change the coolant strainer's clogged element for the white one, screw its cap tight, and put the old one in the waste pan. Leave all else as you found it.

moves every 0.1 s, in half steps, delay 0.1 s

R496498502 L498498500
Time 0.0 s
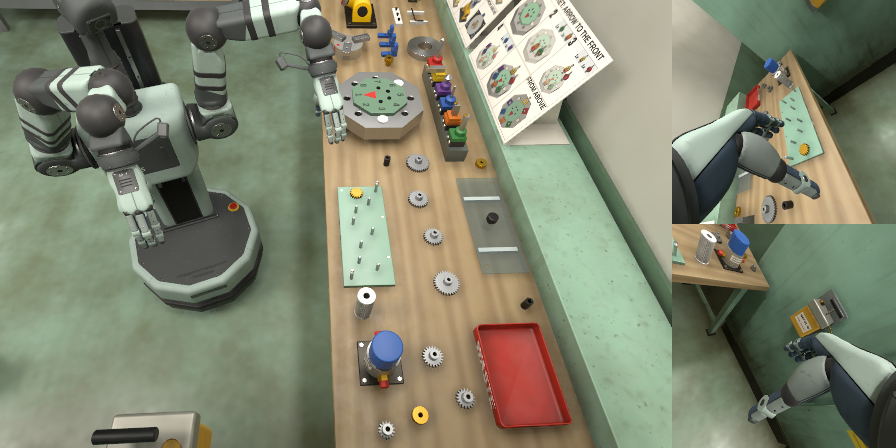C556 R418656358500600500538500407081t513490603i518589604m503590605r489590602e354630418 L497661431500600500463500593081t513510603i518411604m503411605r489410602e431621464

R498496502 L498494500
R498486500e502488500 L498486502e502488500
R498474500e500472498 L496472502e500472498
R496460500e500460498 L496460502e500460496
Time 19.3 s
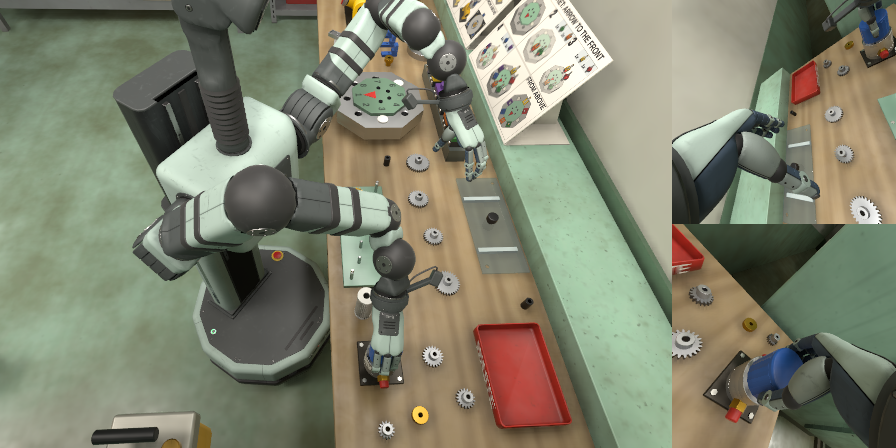C556 R529685307500600500495500400052t512507605i518571606m503572605r490573602e477600328 L565649393500600500440500580081t513510603i518411604m503411605r489410602e529612475

R500500494500402500500t504540488i499477495m501488498r500495500
R498500496500380500500t504533492i499482497m501490499
R498500496502376500500t502526496i500488499m501494500
R498500498502376500500t500519498i500492499m500496500
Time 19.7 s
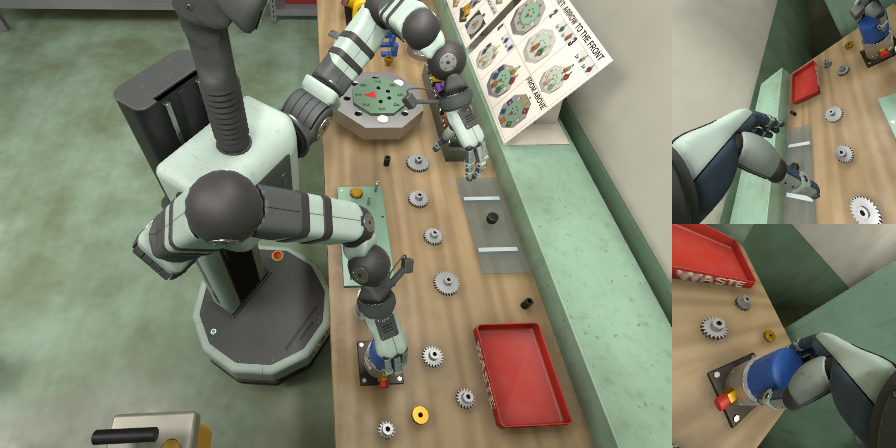C556 R529685307499600500550500413052t513506605i518570605m503571605r490568602e465595319 L565649393500600500440500580081t513510603i518411604m503411605r489410602e529612475

R498500498500378498500t498512499i500495500m500498500
R498500500500380498500t498509500i499497500m500499500
R498500500502380500500t497506500i499498500m501500500
R498500500502378500500t497510500i499495500m501498500
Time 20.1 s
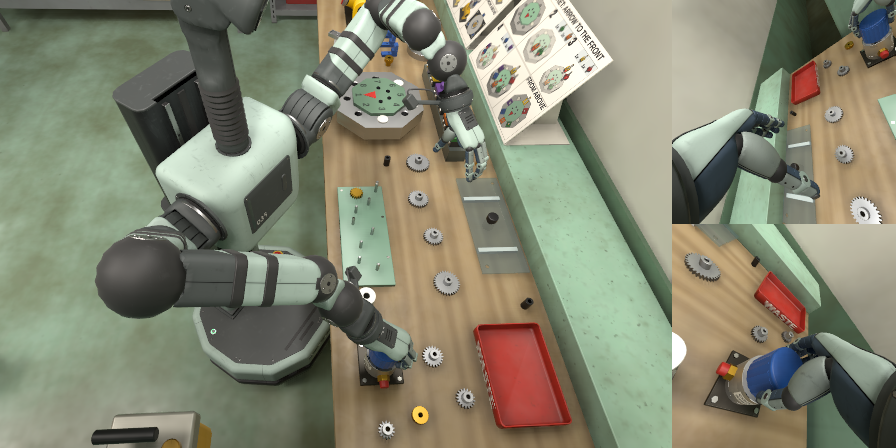C556 R529685307499600500598501482054t514506604i518572605m503572605r490568602e447598298 L565649392500600500440500580081t513510603i518411604m503411605r489410602e529612475

R498500498502374498500t498517499i500491500m501496500
R498500498502374498500t499527496i500485499m500492499
R498500498500374498500t500533493i500481497m500490498
R498500498500374498500t500532493
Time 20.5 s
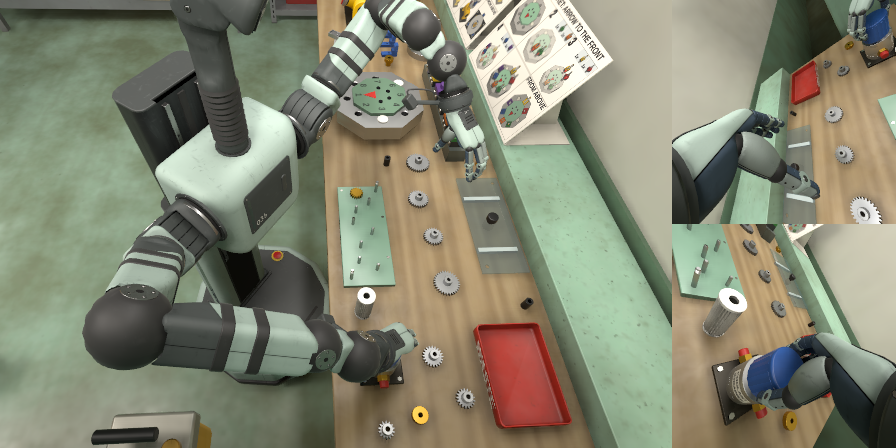C556 R529685307499600500584501555053t513507605i518572606m504573605r490568602e446607289 L565649392500600500440500580081t513510603i518411604m503411605r489410602e529612475

R498500498502374498500t500530494i499481498r500499500
R498498498502374500500t499525496i499485499m501491499r500498500
R498498498500374500500t499520497i499488499m501493499r500497500
R498498498500372498500t499514498i499490499m501494499
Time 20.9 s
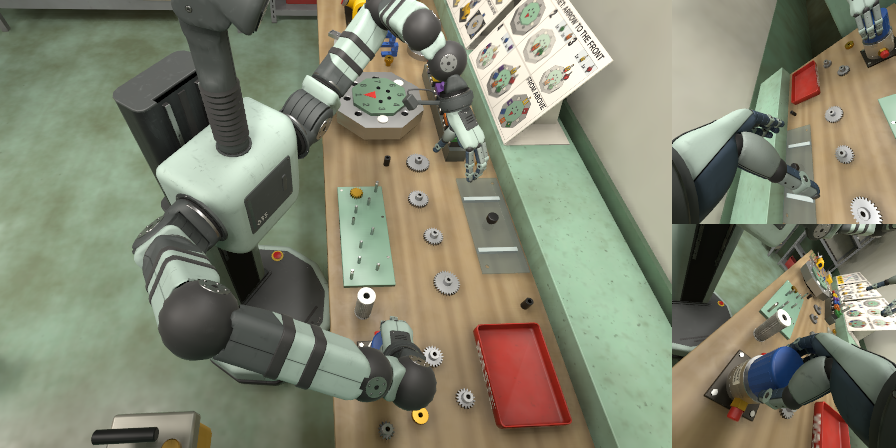C556 R529685306500600500499500600052t512508605i518573605m503573605r489568602e464611294 L565649392500600500440500580081t513510603i518411604m503411605r489410602e529612475

R498498498500374500500t499510499i499493500m501495500r500498500
R498498496500376500500t500504500i500497500m500498500r500499500e573520578
R498498496500382500500t500501500i501500500m499500500r500501500
R498498496500422500500t501500500i500501500m500501500
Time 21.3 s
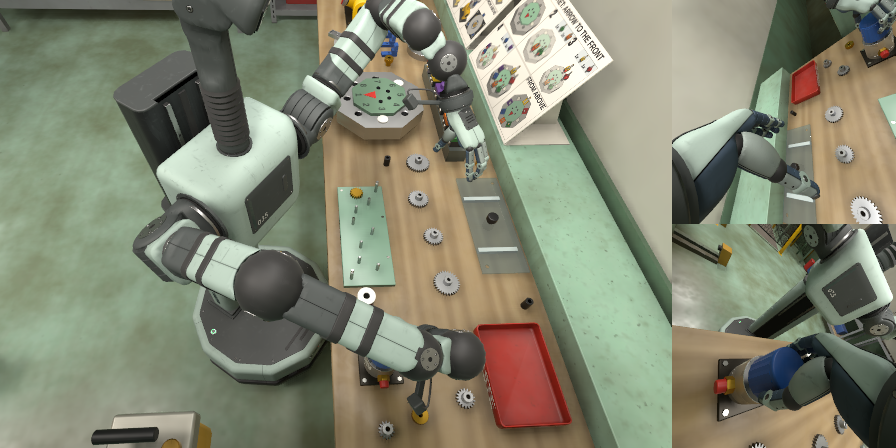C556 R529685306500600500420500560054t511507604i518573605m503574605r489568602e482616309 L566649393500600500440500580081t513510603i518411604m503411605r489410602e529612475

R498498496500468502500i500501500r500502500
R496498496t500499500i500501500m501501500
Rt500498500i500502500m500502500r500503500
R496500500500502498500t500493500i500506500m500506500r500508500
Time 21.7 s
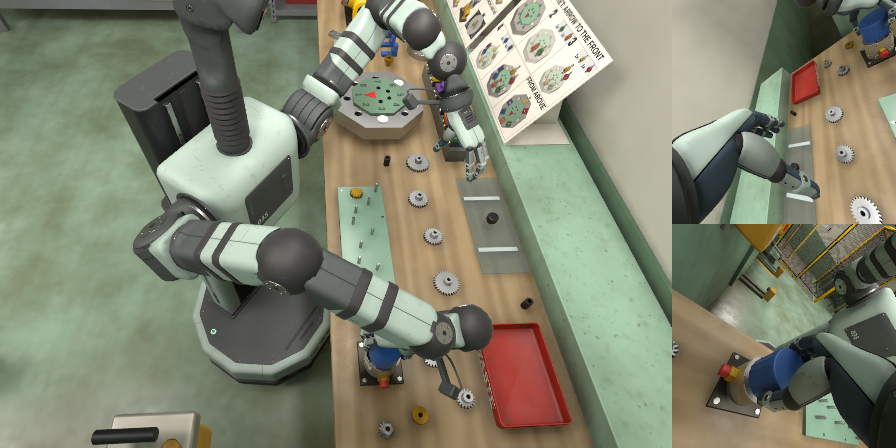C556 R529685306499600500404499529057t512506604i518575605m503575605r489570602e486616316 L565649392500600500440500580081t513510603i518411604m503411605r489410602e529612475

R496500502500536498500t501490500i500508500m500508500r500511500
R496500502500584498500t501493500i500506500m500506500
R494500500500614500500t501497500i500501500m500502500
R494500498500622500500m500499500
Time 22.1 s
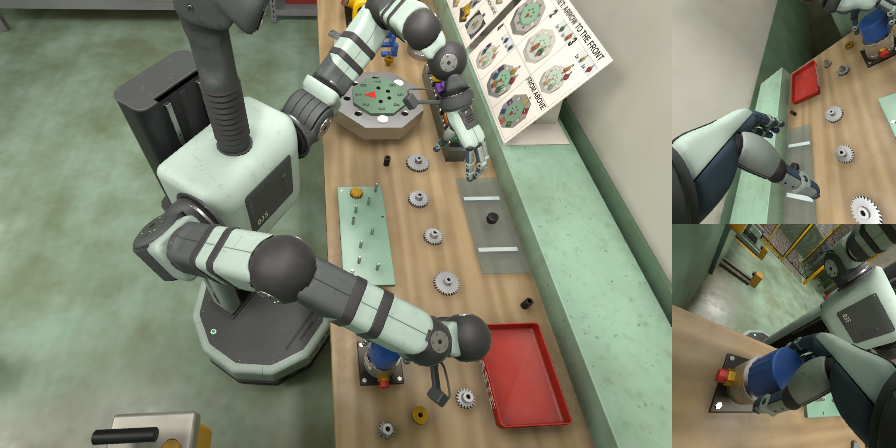C556 R529685306500600500416500555073t512497604i518582605m503583605r489580602e483616310 L566649393500600500440500580081t513510603i518411604m503411605r489410602e529612475

R496498502500624500500t500501500m500498500
R498498504500622498500
R498498504500622498500
R498498502502622498500e401488448
